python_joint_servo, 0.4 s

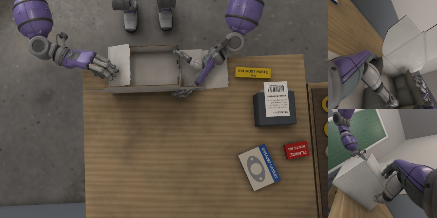R joints 38 36 -19 90 129 -52 -110, 511 -109 881, 50 67 -55, 0 64 77, 66, tips 15 8 124, 21 91 126, 4 86 125, -12 86 122. L joints 43 41 -32 84 130 -38 5, 517 111 861, -8 -99 -6, -97 7 23, 96, tips 22 23 117, 21 -114 119, 4 -114 121, -13 -117 116. Torso joints 421. Base. Camera 759 74 2057, -10 0 -99, 4 100 -1
right.servo_j([0.666, 0.628, -0.327, 1.568, 2.260, -0.900, -1.921])
right.gripper.move(0.066)
right.move_thumb(0.015, 0.008, 0.124)
right.move_index(0.021, 0.091, 0.126)
right.move_middle(0.004, 0.086, 0.125)
right.move_ring(-0.012, 0.086, 0.122)
left.servo_j([0.750, 0.722, -0.566, 1.463, 2.271, -0.663, 0.085])
left.gripper.move(0.096)
left.move_thumb(0.022, 0.023, 0.117)
left.move_index(0.021, -0.114, 0.119)
left.move_middle(0.004, -0.114, 0.121)
left.move_ring(-0.013, -0.117, 0.116)
torso.move(0.421)
base.move(0.000, 0.000, 0.000)

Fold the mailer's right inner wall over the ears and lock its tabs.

right.servo_j([0.671, 0.642, -0.347, 1.592, 2.228, -0.871, -1.898])
right.gripper.move(0.070)
right.move_thumb(0.015, 0.004, 0.124)
right.move_index(0.023, 0.090, 0.126)
right.move_middle(0.004, 0.090, 0.125)
right.move_ring(-0.012, 0.090, 0.122)
left.servo_j([0.748, 0.713, -0.562, 1.453, 2.273, -0.668, 0.070])
left.move_thumb(0.015, 0.019, 0.119)
left.move_index(0.021, -0.111, 0.121)
left.move_middle(0.004, -0.113, 0.121)
left.move_ring(-0.013, -0.116, 0.116)
